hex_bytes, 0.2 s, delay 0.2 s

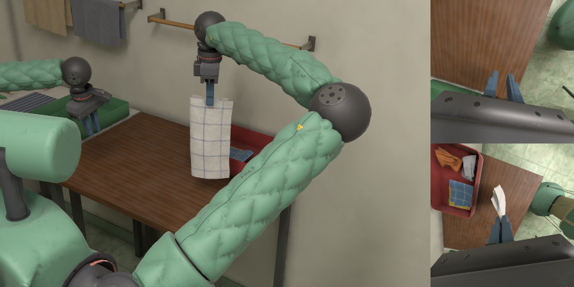R -6 570 1287, 0 100 0, -5 0 -100, 2. L -375 721 1391, 10 98 15, -55 18 -81, 20. Camera 903, 1 48 88, 100 -2 0

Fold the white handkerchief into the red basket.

83A7A47F37FD7FF69CF9D7F97FD7FF800800800D1D
